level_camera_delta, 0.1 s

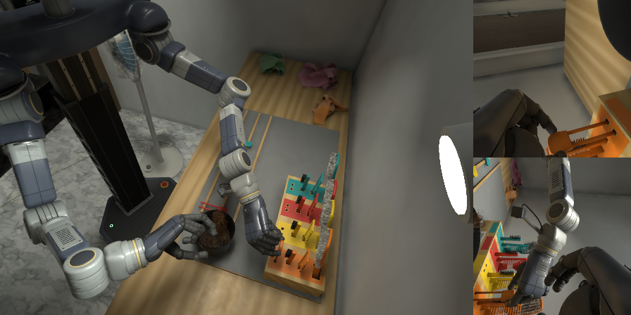R -45 598 235, 88 47 -10, 29 -35 89, 34, tips 15 22 124, 23 71 125, 6 71 125, -10 41 66, -21 39 60. L 134 683 265, 77 57 -28, 33 3 95, 13, tips 15 -28 124, 15 -66 125, 6 -45 63, -10 -42 56, -22 -41 51. Base. Camera 850, 3 78 63, 100 -4 0

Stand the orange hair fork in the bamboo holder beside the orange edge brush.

R500500500t500500500m500500500r500500499l500500500 L501505500500500500487t501486496i502515496m500500501r500500500l500500500 B500500500
